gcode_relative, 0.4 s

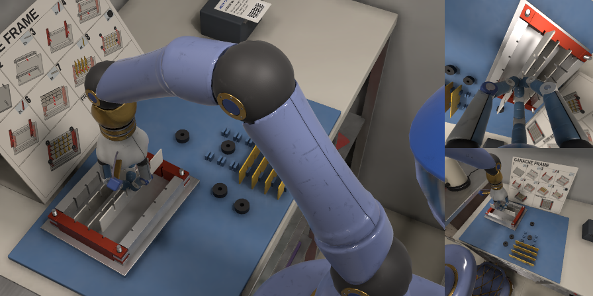R 518 -50 914, -1 0 -100, 100 -6 -1, 0, tips 0 -8 147, 6 5 146, -6 5 146. Base. Camera 6 505 1912, 31 -55 -78, -88 -48 -2

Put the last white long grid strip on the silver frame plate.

G91 G1 X1.6 Y0.7 Z-5.1
M100 (index) 1.1 -0.8 0.5
